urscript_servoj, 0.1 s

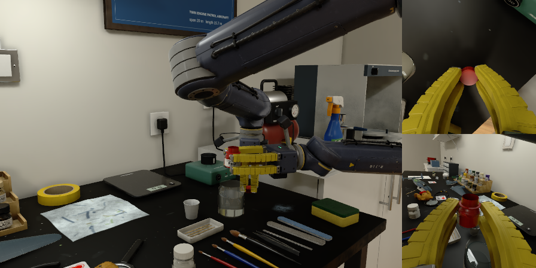R joints 32 -1 -69 80 103 -12 113, 476 349 898, 21 98 0, 98 -21 0, 34. L joints 65 36 -90 89 95 -89 134, 591 216 774, 0 0 -100, 78 -62 0, 21. Camera -200 731 1104, 90 -41 -18, -41 -91 0
servoj([0.5588, -0.0238, -1.2102, 1.4048, 1.7982, -0.2108, 1.9650]) # right
rq_move(176) # right
servoj([1.1277, 0.6257, -1.5713, 1.5548, 1.6662, -1.5618, 2.3352]) # left
rq_move(207) # left

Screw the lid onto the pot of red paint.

servoj([0.5594, -0.0236, -1.2111, 1.4051, 1.7972, -0.2095, 1.9661]) # right
rq_move(255) # right
servoj([1.1899, 0.6525, -1.5734, 1.6221, 1.7330, -1.6200, 2.3551]) # left
rq_move(249) # left
